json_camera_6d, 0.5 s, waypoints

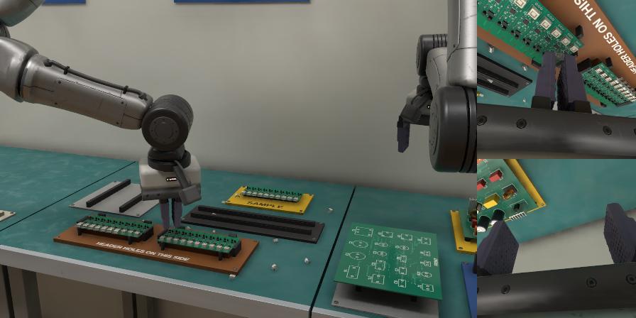R 363 -22 899, 7 92 38, -83 -16 53, 94. L -117 99 824, -4 91 42, -97 7 -24, 7. Base. Camera 1186, 0 -96 -28
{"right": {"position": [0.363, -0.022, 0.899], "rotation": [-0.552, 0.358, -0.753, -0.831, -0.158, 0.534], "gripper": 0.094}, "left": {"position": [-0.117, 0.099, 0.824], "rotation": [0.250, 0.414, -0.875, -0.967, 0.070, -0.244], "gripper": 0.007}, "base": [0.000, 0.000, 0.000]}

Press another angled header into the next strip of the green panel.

{"right": {"position": [0.364, -0.022, 0.899], "rotation": [-0.550, 0.359, -0.754, -0.832, -0.158, 0.532], "gripper": 0.094}, "left": {"position": [-0.196, 0.104, 0.846], "rotation": [-0.302, 0.277, -0.912, -0.953, -0.090, 0.288], "gripper": 0.005}, "base": [0.000, 0.000, 0.000]}
